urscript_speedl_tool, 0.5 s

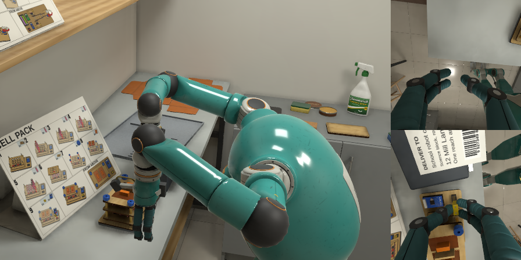R -92 767 1338, 7 100 -2, 94 -7 -34, 5, tips 0 -12 145, 12 9 147, -12 10 146. L -76 687 934, 0 100 0, 14 0 99, 17, tips 0 18 145, 12 -17 146, -12 -17 147. Base. Camera 858, 2 41 91, 100 -6 0

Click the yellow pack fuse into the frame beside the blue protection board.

speedl(in_tool([-0.006, -0.005, 0.071, -0.01, 0.00, -0.02]), a=5) # right
rq_move(255) # right
set_thumb([0.000, 0.000, 0.000]) # right
set_index([0.000, 0.000, 0.000]) # right
set_middle([0.000, 0.000, 0.000]) # right
speedl(in_tool([0.000, 0.000, 0.000, 0.00, 0.00, 0.00]), a=5) # left
rq_move(219) # left
set_thumb([0.000, 0.000, 0.000]) # left
set_index([0.000, 0.000, 0.000]) # left
set_middle([0.000, 0.000, 0.000]) # left
set_base([0.000, 0.000, 0.000])
